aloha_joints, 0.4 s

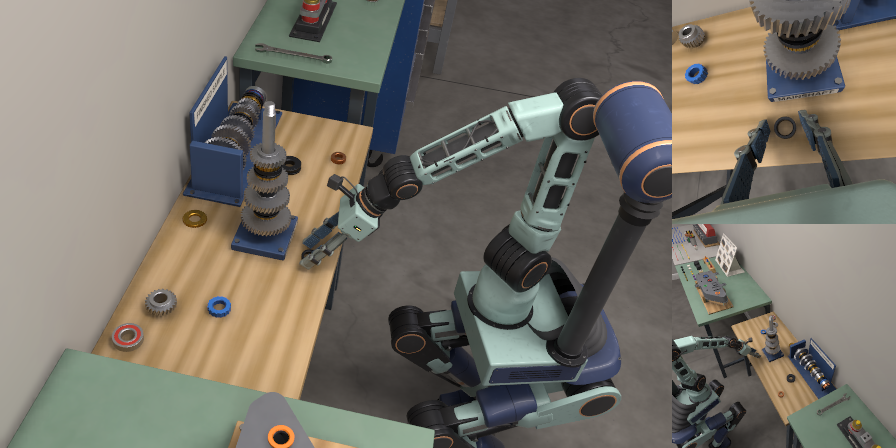R joints -27 -12 -34 136 -24 20 22, 462 -80 26, 57 -11 -81, -18 -98 0, 53. Torso joints 13. Base. Camera 639 1014 1136, -15 -72 -68, -99 12 9
[-0.472, -0.215, -0.585, 2.365, -0.418, 0.356, 0.389, 0.39, 0.013, 0.000, 0.000, 0.000]

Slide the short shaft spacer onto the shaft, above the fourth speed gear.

[-0.472, -0.215, -0.586, 2.365, -0.418, 0.355, 0.389, 0.20, 0.013, 0.000, 0.000, 0.000]
